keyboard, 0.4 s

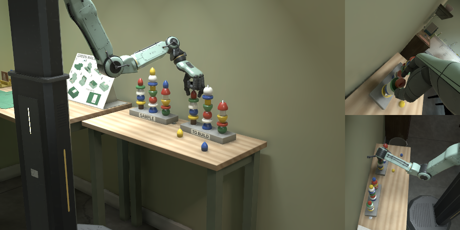R 103 544 2213, 0 100 0, 81 0 -58, 26, tips 19 25 149, 20 87 150, 8 52 89, -13 48 80. Camera 738, 0 28 96, 100 0 0

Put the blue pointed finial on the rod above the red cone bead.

> r65 s18 q5 z7 thumb 0 -2 0 index 0 2 0
